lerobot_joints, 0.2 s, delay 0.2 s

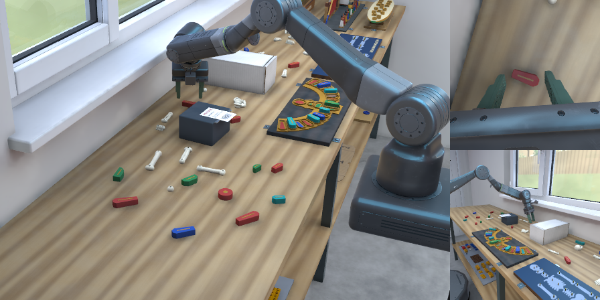R joints 16 74 37 -18 57 57, 774 -332 44, 14 -31 -94, -91 -42 0, 59. Torso joints 427. Base. Camera 35 1392 833, 30 -83 -47, -94 -35 3
{"j1.pos": 16.2, "j2.pos": 74.2, "j3.pos": 36.7, "j4.pos": -17.9, "j5.pos": 56.8, "j6.pos": 57.2, "grip.pos": 53, "t1.pos": 427.2, "forward.pos": 0.0, "left.pos": 0.0, "turn_left.pos": 0.0}

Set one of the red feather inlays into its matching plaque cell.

{"j1.pos": 16.3, "j2.pos": 75.8, "j3.pos": 36.7, "j4.pos": -18.2, "j5.pos": 55.2, "j6.pos": 57.7, "grip.pos": 53, "t1.pos": 427.3, "forward.pos": 0.0, "left.pos": -0.1, "turn_left.pos": 0.0}
